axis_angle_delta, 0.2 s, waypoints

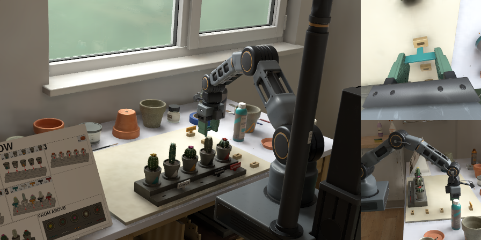R 594 -171 75, 3 0 -100, 1 -100 0, 51. Base. Camera -789 1238 846, 69 -63 -35, -65 -75 7

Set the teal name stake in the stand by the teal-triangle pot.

position: -0.8 1.5 4.8; rotation: 0.33 0.91 0.25 0.1; gripper: 4.1
base: 0.0 0.0 0.0
